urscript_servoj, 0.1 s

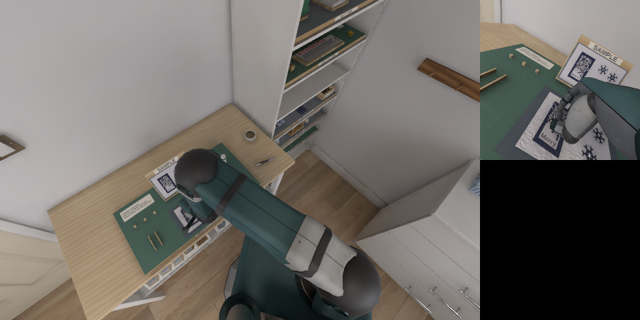R joints -71 71 109 -39 23, 195 486 46, -20 16 -97, 60 80 1, 0, tips 18 36 106, 19 53 107, 7 45 65. Torso joints 836. Base. Camera 5 190 971, 49 13 -86, 25 -97 0
servoj([-1.2456, 1.2324, 1.9011, -0.6892, 0.4082])
rq_move(255)
set_thumb([0.018, 0.036, 0.106])
set_index([0.019, 0.053, 0.107])
set_middle([0.007, 0.045, 0.065])
set_torso([0.836])
set_base([0.000, 0.000, 0.0000])

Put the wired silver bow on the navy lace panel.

servoj([-1.2284, 1.2291, 1.9440, -0.7263, 0.4410])
rq_move(254)
set_thumb([0.018, 0.039, 0.105])
set_index([0.020, 0.051, 0.106])
set_base([0.000, 0.000, -0.0003])
